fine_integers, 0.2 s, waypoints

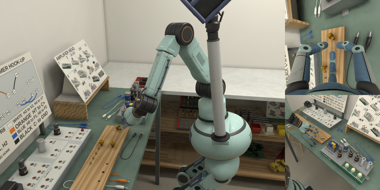R 361 257 947, 58 -38 -72, -60 39 -70, 25, tips 0 -22 146, 18 11 145, -17 10 145. Base. Camera -87 1375 1668, 27 -86 -42, -96 -29 -1
36056,25727,94735,-12499,23026,-9409,2511,0,-2209,14558,1756,1055,14527,-1652,956,14500,0,0,0

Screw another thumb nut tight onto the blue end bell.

36885,25141,94663,-13368,24624,-6932,3122,0,-2349,14639,2049,1186,14645,-2043,1211,14618,13,-2,1
